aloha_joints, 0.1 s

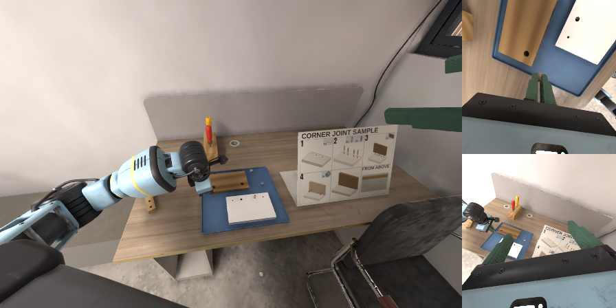R joints 102 51 -26 133 -106 87 12, 461 -189 509, 78 48 -40, 63 -66 42, 110. L joints 79 38 -60 108 -127 95 -2, 519 192 92, 23 0 -97, -84 -51 -20, 6. Torso joints 414. Base. Camera 192 20 578, 73 18 -66, 23 -97 0
[1.378, 0.668, -1.048, 1.880, -2.220, 1.665, -0.042, 0.06, 1.785, 0.890, -0.450, 2.320, -1.850, 1.511, 0.207, 1.00, 0.414, 0.000, 0.000, 0.000]

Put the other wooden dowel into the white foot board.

[1.457, 0.483, -1.092, 1.712, -2.175, 1.730, -0.095, 0.00, 1.783, 0.891, -0.449, 2.321, -1.850, 1.510, 0.206, 1.00, 0.414, 0.000, 0.000, 0.000]
